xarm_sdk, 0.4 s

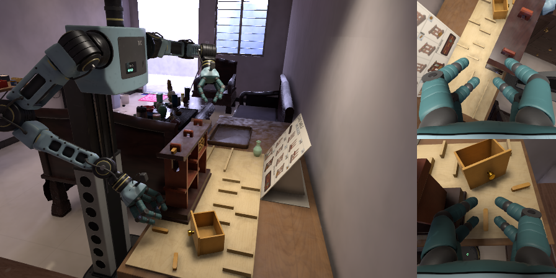R 330 -315 84, 77 0 -64, -2 -100 -1, 26, tips 19 -21 131, 19 21 131, -19 21 131, -19 -21 131. L 394 131 367, 22 -53 -82, -92 -40 0, 55, tips 19 36 131, 19 -35 131, -19 -20 131, -19 19 131. Base. Camera 628 -921 628, -20 90 -39, 97 23 3
right.set_servo_cartesian([330.0, -314.8, 83.6, -178.7, -50.5, -1.9])
right.set_gripper_position(194)
right.move_thumb(18.6, -20.9, 131.4)
right.move_index(18.6, 20.9, 131.3)
right.move_middle(-18.6, 21.0, 130.8)
right.move_ring(-18.6, -21.5, 131.2)
left.set_servo_cartesian([394.3, 131.1, 366.9, 179.7, -34.9, -66.5])
left.set_gripper_position(418)
left.move_thumb(18.8, 35.9, 131.4)
left.move_index(18.6, -35.3, 131.3)
left.move_middle(-18.6, -19.7, 131.4)
left.move_ring(-18.6, 19.3, 131.1)
base.move(0.0, 0.0, 0.0)

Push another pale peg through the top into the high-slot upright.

right.set_servo_cartesian([324.4, -312.5, 81.0, -179.9, -49.9, -0.4])
right.set_gripper_position(195)
right.move_index(18.6, 20.8, 131.3)
right.move_middle(-18.6, 21.1, 130.8)
right.move_ring(-18.6, -22.2, 131.2)
left.set_servo_cartesian([394.8, 130.7, 366.9, 179.7, -34.8, -66.4])
left.set_gripper_position(420)
left.move_thumb(18.8, 36.0, 131.4)
left.move_index(18.6, -34.9, 131.4)
left.move_middle(-18.6, -19.2, 131.3)
left.move_ring(-18.6, 19.5, 131.1)
base.move(-0.1, 0.0, 0.0)
